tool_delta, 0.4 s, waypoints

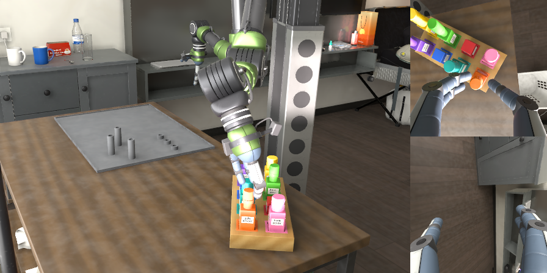R -66 495 2175, -33 77 54, -40 -63 66, 126, tips 0 -75 146, 12 74 147, -12 74 147. L 108 436 847, 22 95 23, 32 15 -94, 34, tips 0 25 145, 12 -21 146, -12 -31 146. Base. Camera 574, 1 36 93, 100 -2 0

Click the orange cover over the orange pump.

R500500500500500500500 L498496497491468500502t500502500i500495501m500505500 B500500500
